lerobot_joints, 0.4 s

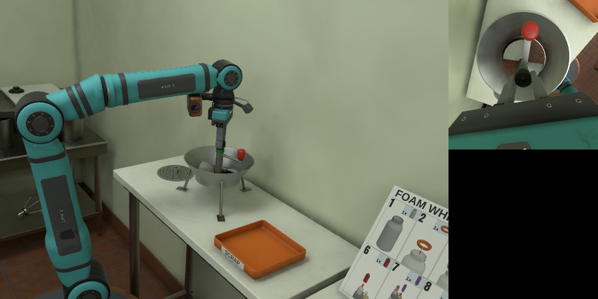R joints -5 -14 98 0 96 -145, 503 43 209, 0 1 -100, -49 -87 -1, 31. Camera 67 -1233 725, 31 88 -37, 95 -30 7
{"j1.pos": -5.3, "j2.pos": -13.9, "j3.pos": 97.5, "j4.pos": 0.5, "j5.pos": 96.0, "j6.pos": -145.0, "grip.pos": 28}

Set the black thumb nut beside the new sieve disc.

{"j1.pos": -5.6, "j2.pos": -13.9, "j3.pos": 97.5, "j4.pos": 0.0, "j5.pos": 96.0, "j6.pos": -148.9, "grip.pos": 12}
